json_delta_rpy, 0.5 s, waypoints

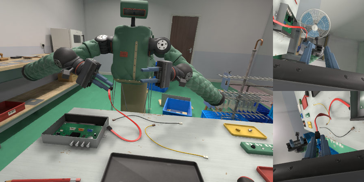R 729 44 161, 7 89 -46, 8 -46 -88, 13. L 693 180 209, 60 -80 0, 0 0 100, 33. Camera 1226 234 331, -93 -14 -33, -17 98 5

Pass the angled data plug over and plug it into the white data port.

{"right": {"position": {"x": 50.6, "y": -43.5, "z": -32.8}, "rotation": {"roll": -32.9, "pitch": -6.7, "yaw": -1.3}, "grip": 0.00}, "left": {"position": {"x": -0.4, "y": 0.4, "z": 1.5}, "rotation": {"roll": -0.1, "pitch": 0.1, "yaw": 0.3}}}
